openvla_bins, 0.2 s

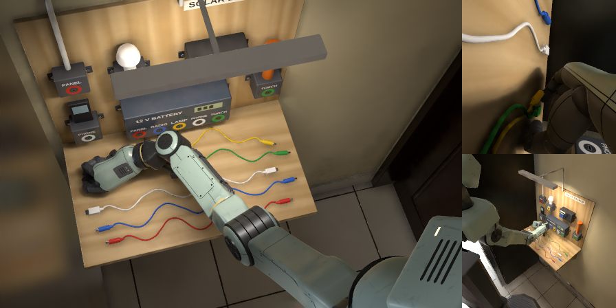R -354 35 1620, -62 -19 76, -66 66 -37, 23, tips 22 27 129, 22 86 130, 8 52 90, -13 48 80. Base. Camera 2405, 7 -43 -90

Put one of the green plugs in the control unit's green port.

128 129 129 128 128 128 36 128 131 128 128 125 128 128 128 128 128 128 128 128 128 128
